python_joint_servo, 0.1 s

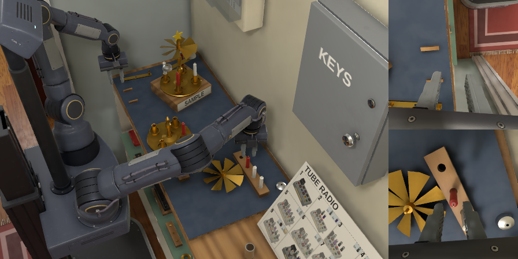R joints 11 56 36 61 -50 79 -42, 611 -172 112, 0 0 -100, 94 -35 0, 26. L joints 29 -1 0 121 -22 52 -116, 294 381 136, 0 -1 -100, -99 17 0, 32. Torso joints 498. Base. Camera 34 -1103 1386, 26 64 -73, 92 -40 -3
right.servo_j([0.185, 0.986, 0.631, 1.071, -0.875, 1.387, -0.735])
right.gripper.move(0.026)
left.servo_j([0.498, -0.011, -0.001, 2.116, -0.387, 0.904, -2.017])
left.gripper.move(0.032)
torso.move(0.498)
base.move(0.000, 0.000, 0.000)

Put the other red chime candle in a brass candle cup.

right.servo_j([0.192, 1.010, 0.618, 1.082, -0.885, 1.352, -0.729])
